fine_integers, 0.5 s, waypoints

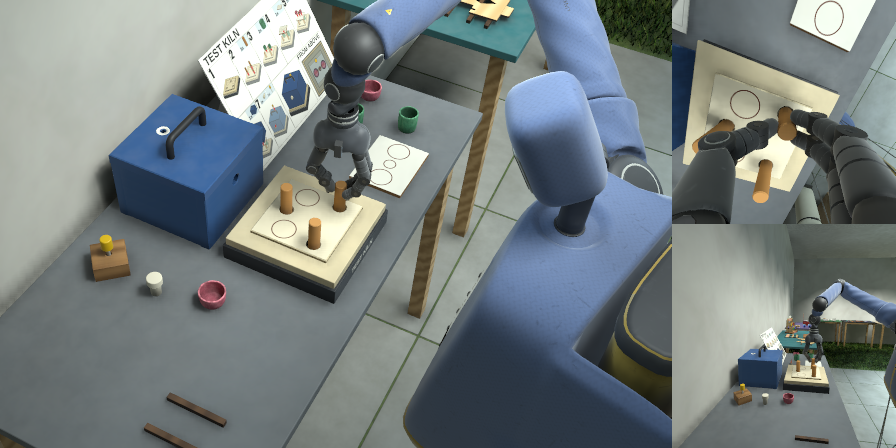R 580 -148 932, -1 -1 -100, -85 -52 1, 13, tips 0 -18 176, 15 17 178, -15 19 178. Base. Camera -203 842 2164, 42 -54 -73, -75 -66 5
57993,-14829,93164,27314,-15283,-11,1345,0,-1785,17624,1517,1740,17828,-1517,1879,17767,0,0,0

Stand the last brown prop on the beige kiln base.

57987,-14825,92928,27442,-15352,20,2650,0,-2593,17644,1517,2578,17832,-1517,2668,17777,-15,23,3
